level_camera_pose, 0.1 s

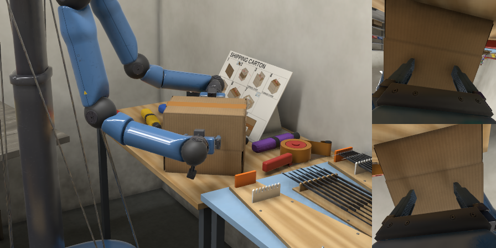R 52 683 1744, 13 21 97, -99 0 13, 94. L 86 683 1991, -13 21 -97, 99 0 -13, 94. Base. Camera 821, 0 34 94, 100 0 0
R513671686513521597401500513094 L522671748487521403599500487094 B500500500

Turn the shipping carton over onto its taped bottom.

R514673689512521597401500512094 L521673745488521403599500488094
